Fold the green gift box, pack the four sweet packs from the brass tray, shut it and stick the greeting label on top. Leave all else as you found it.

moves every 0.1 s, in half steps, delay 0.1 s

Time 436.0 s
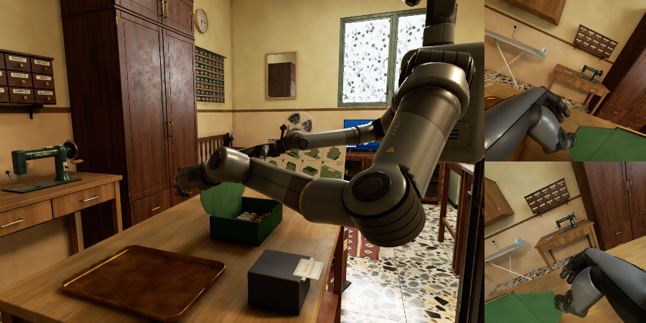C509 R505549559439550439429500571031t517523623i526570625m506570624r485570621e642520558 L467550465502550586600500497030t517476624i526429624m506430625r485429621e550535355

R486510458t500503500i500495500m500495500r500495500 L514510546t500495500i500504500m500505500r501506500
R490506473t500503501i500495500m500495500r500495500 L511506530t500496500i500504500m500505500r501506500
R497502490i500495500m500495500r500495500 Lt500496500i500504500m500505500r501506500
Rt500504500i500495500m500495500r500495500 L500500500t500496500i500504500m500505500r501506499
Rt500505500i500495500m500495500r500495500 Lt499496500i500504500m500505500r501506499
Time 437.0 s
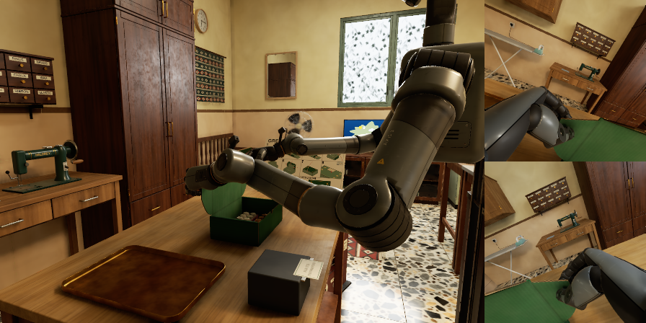C509 R502551551438550440430500571004t517534624i524555625m506555625r486561621e640528553 L470552474503550586600500497007t516467624i525442625m506446625r486441622e551540363

R510500490500524500500t501504499i500498499m500498499r500499500 L514502498500478500500t500497499i500502499m500502499r500502499
R514498490500530500500t501507497i500496498m500494498 L518502496500470500500t501492498i500503499m500503499e557550541
R515498489500530500500t501511496i500495497m500493498r500498499 L520500497502468501500t501488497i500504498m500505499
R514498488502532501500r500497499 L518500498502470501500t502487496i500505498m500505498r500503499
R512498486500532503500m500493498 L520502499501470498500
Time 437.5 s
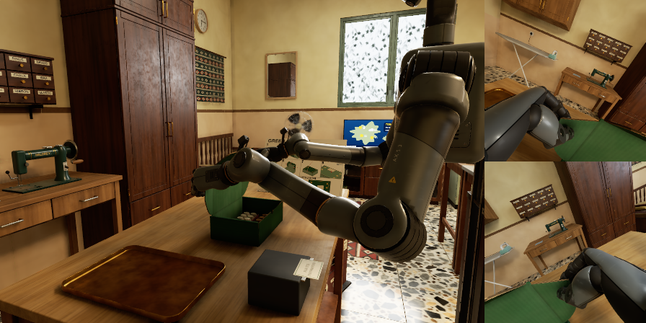C509 R505551549428550453445500584001t516536623i524551624m506556625r486561621e642543539 L473553473486550585599501516002t516466624i524447624m506447625r486441621e562550371

R513498485499532502500t502511497r500498499 L522502501501470498500m500507496
R514498480500530500500t503511497 L523502502500470500500
R515498476500528500500i500496499 L528502505500472500500m500507497e544516546
R514500470499524502500 L530502509501474498500e528510530
R510500465499522502500 L531502515501478498500e512504518
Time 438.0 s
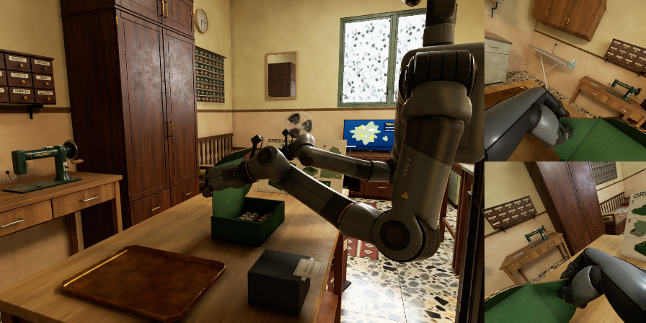C509 R509552545417550476473500596000t516538623i524552624m506556626r486562621e641556514 L478553473462551577590501544000t517464623i524449623m506447625r486442621e577557385

R504498463500520500500e490512449 L531502519502482501500e502502514
R501500461500518500500e493506468 L530502524502484501500t501491498i500504499e506502519
R500502458499514502500t502508497i499493497m500494497e498504486 L530502526500486500500e512504528
R499502460499512502500e497502498 L529504528501488498500e514504532
R498504464500510500500e497500505 L528508527501490498500i499507497m500504498e513504526
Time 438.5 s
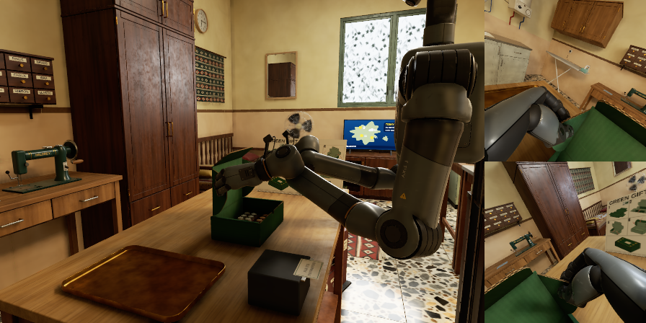C509 R510552537414550490488500599000t517538623i524553625m506553625r486560620e640558507 L485553477450550571582501558000t518463623i524447624m506449625r487444620e579558389

R506510470500506500500t501510497i500494498m500498499e509500501 L527514517t499491497i500506498
R516516477499500502500 L530520506502500501500
R525526479498498506500 L536530498503504502500
R528534481499498509500 L538538495507504505500
R528540481499498509500 L536544494509504504500
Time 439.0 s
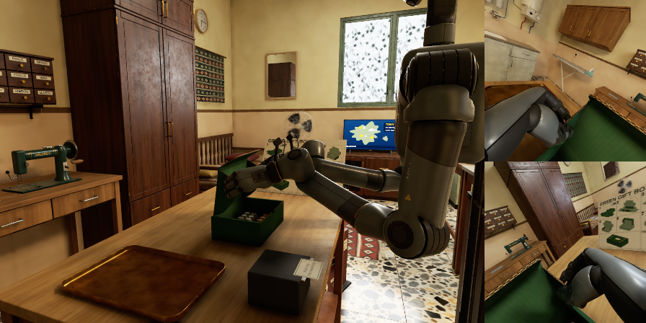C509 R514555531412548495494500600001t517537623i524556625m506553624r486560620e644558505 L492556478444548568578501563002t517463623i524443625m506446626r487444620e584559389

R524544483499496509500 L532548496508504503500
R520548485499496509500e540494485 L528552498508504503500
R518552486499496509500e534494487 L526554499508506503500t501493497i499510496m500508496
R512548486497498508500e525494486 L520550499508506503500
R507542490498498506500 L513542502506504502500
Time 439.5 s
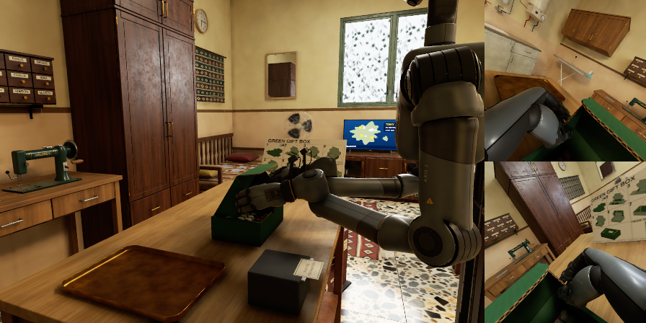C509 R522564528408539495494499600001t517538623i524556625m506554625r486560620e656556500 L500566475442539571578501563003t516464623i524443625m506445626r487444620e592558381

R500528493498496503500 L507528505
hold
hold
hold
R493504495t501504499i500495499m500497499
R493500495t500499500i500499500m500499500 Lt503491498
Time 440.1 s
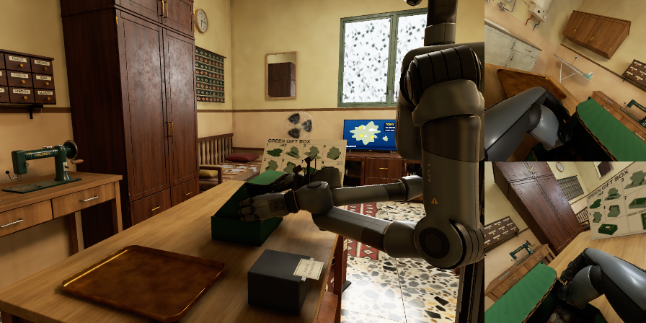C509 R524569527407536495494499600001t517538623i524556625m506555625r486560620e658556498 L502571474441536572577501563004t516465623i524444625m506446626r487444620e592558379

Ri500501500m500501500r500501500
R498500499t500499500i500501500m500502500r500502500
R522488501t500499500i500502500m500503500r500503500 Lt501491498i499510496
R547474504501498496500t500498499i500502499m500503499r500504500
R556456508503494482500t500492500i501511499m500509499r499509501e552478530 Li499511496
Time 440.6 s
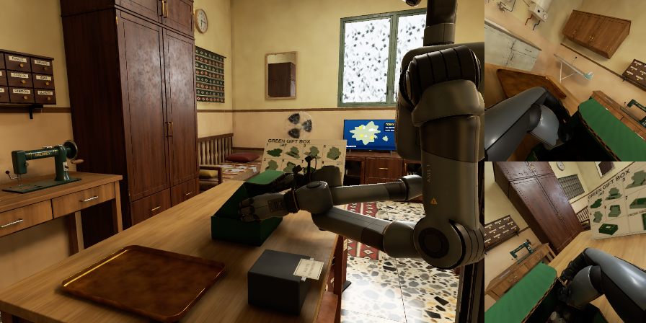C509 R525568527407536493493500600007t517535624i525560626m506557626r486561620e660555498 L501571474441536572578501563003t517464623i524444624m506446626r487444620e593558379

R551446511506488467500t500486500i501513498m500513499r499514501e540476565
R537442509508480457500t500482500i501515499m500514500r499515501e516478588
R528446505509478453500t500481500i501514500m500516500r498517500e489480595 L500504503500504500500
R516448499512476452500t500482500i501516500m500517500r498519500e464484595
R503450492516472453500t500482500i502517500m500519500r498517500e440486588
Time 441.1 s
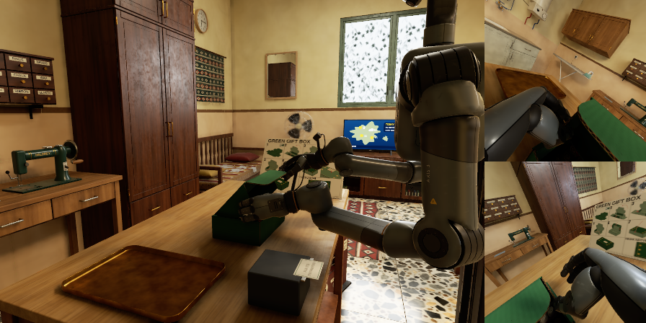C509 R538555529423562486481498598043t517516624i526577625m506574625r484580621e667549514 L502571475442536573578501562002t517465623i524446624m506447625r487444620e592558379

R488458486518468457500t500484500i501516500m500518500r499516500e422488579
R475462480521466461500t500491500i501510500r499509500e406488573
R467466474523464465500t500496500r500503500e398484565
R459468471524462466500r500498500e393478554
R456472469523462467500r500497500e390474544
